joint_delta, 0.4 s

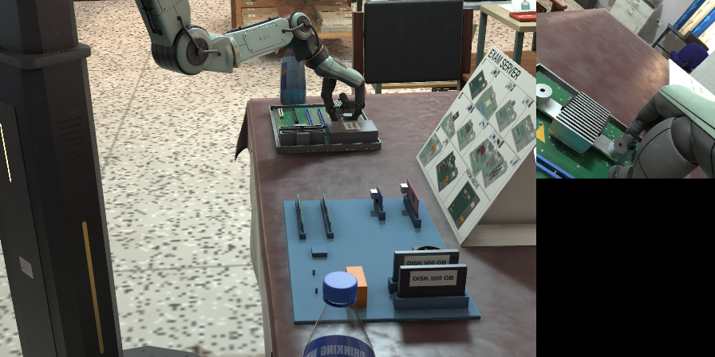R joints -1 15 79 -28 -66 48, 673 -60 818, 2 -2 -100, 75 -66 3, 16, tips 20 32 148, 20 82 150, 8 52 89, -13 48 79. Torso joints 730. Base. Camera -669 -1157 1398, 64 66 -40, 71 -70 -2

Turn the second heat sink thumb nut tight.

R475474533490480524498t500500500i500497499m500500501r500501500 B500500500
